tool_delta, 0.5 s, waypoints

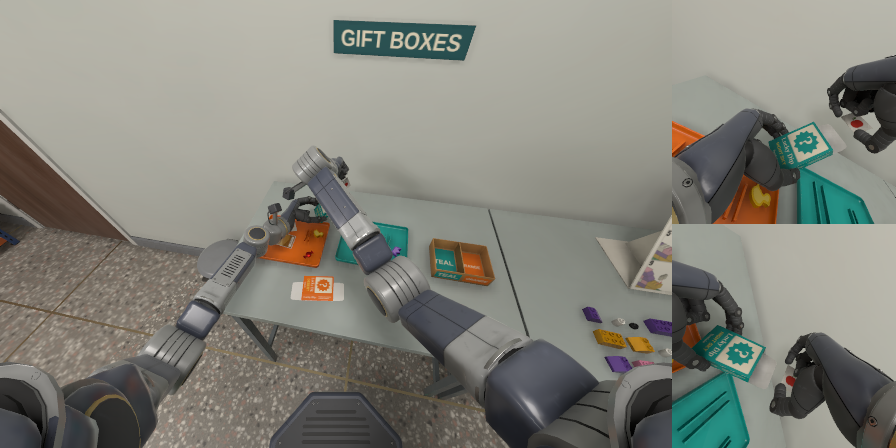R 21 489 575, 55 82 15, -26 0 97, 20, tips 17 22 106, 17 71 108, 6 44 67, -10 41 60, -22 41 54. L -51 569 555, 91 32 26, 26 2 -96, 51, tips 15 -13 124, 23 -79 125, 6 -79 125, -10 -43 56, -22 -41 51. Base. Head 0 49. Camera 648, 0 75 66, 100 0 0

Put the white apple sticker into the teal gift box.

R529500515500500500497t501501499i500497499m500500500r500500501l500500500 L501501500499500500486t502468493i499514498m499518495r500500501l500500500 B500500500 E501500
